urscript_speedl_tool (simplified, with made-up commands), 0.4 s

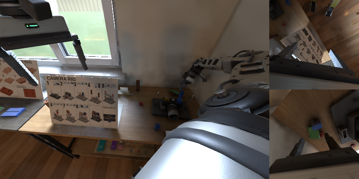R 370 450 551, -25 96 8, -46 -4 -89, 69. L -202 127 218, 0 100 0, -76 0 -65, 110. Base. Head -40 41. Camera 537, 0 66 75, 100 0 0

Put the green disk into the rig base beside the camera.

right: speedl(in_tool([0.016, -0.004, 0.055, 0.00, -0.01, 0.08]), a=5)
right: rq_move(94)
left: speedl(in_tool([0.000, 0.000, 0.000, 0.00, 0.00, 0.00]), a=5)
left: rq_move(0)
set_base([0.000, 0.000, 0.000])
set_head([0.00, 0.00])
